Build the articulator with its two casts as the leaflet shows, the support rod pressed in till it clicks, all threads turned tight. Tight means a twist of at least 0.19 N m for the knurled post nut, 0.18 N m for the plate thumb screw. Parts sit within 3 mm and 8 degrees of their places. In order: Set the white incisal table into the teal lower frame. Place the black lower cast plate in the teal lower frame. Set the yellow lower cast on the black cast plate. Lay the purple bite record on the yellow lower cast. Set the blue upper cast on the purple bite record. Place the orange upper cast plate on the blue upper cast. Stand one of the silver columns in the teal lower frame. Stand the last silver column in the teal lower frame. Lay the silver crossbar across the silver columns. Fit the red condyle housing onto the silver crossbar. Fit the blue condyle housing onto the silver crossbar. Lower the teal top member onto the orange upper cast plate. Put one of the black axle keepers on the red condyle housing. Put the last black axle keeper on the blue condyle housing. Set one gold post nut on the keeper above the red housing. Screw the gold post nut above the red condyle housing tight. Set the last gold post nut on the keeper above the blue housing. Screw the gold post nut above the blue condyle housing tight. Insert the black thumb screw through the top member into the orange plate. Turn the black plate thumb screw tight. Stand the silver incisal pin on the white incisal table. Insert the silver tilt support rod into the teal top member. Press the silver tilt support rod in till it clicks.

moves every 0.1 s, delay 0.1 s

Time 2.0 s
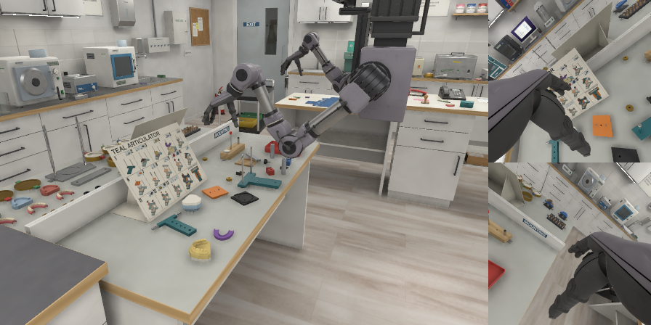C521 R568554756500600500408500540096t515488623i526605624m505606625r484606622l460602603e632562707 L477580565500600500591500460096t515512623i526395624m505394625r484394622l460398603e544596548

hold
B500500497
B499501489
B498502477
B497502464
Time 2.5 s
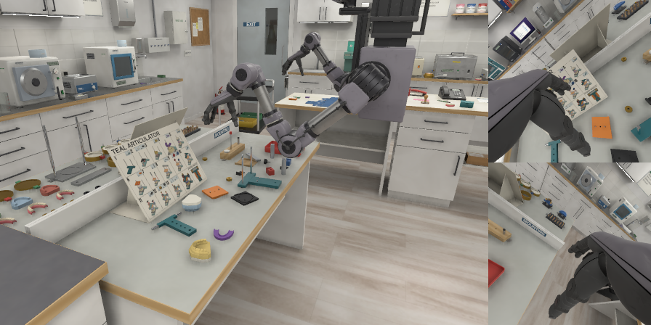C521 R576554758500600500410500544096t515488623i526605624m505606625r484606622l460602603e636562707 L477580571500600500590500456096t515512623i526395624m505394625r484394622l460398603e544596550

B496503453
B495503445
B495504436
B494505428
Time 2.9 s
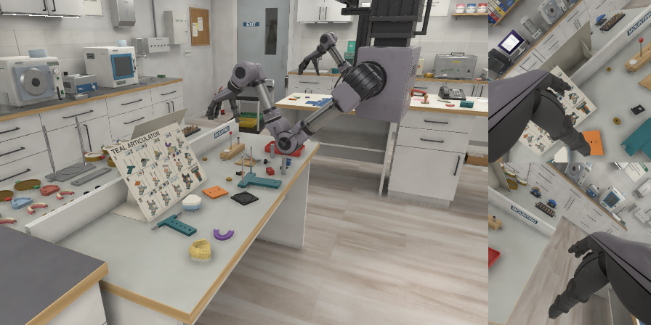C521 R604554762500600500418500557096t515488623i526605624m505606625r484606622l460602603e659562702 L479580592500600500582500443096t515512623i526395624m505394625r484394622l460398603e543596562

B494505423
B494505420
B494505419
B493506420
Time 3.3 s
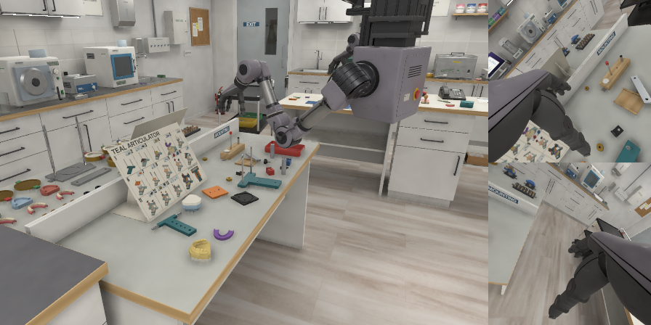C521 R656554760500600500435500576096t515488623i526605624m505606625r484606622l460602603e689562690 L491580627500600500565500424096t515512623i526395624m505394625r484394622l460398603e544596580

B493506420
B494505426
B495504430
B495504438
